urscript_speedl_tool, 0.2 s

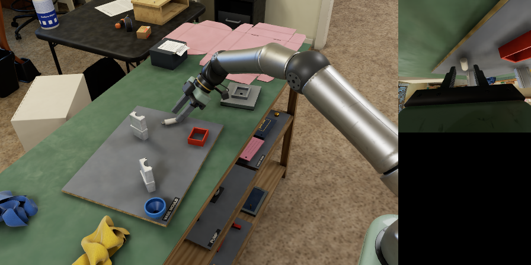R -107 734 957, -68 70 -22, 30 -1 -95, 42. Camera 778, -3 65 76, 100 5 0

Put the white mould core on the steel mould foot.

speedl(in_tool([0.022, 0.000, 0.059, 0.03, -0.04, 0.02]), a=5)
rq_move(190)
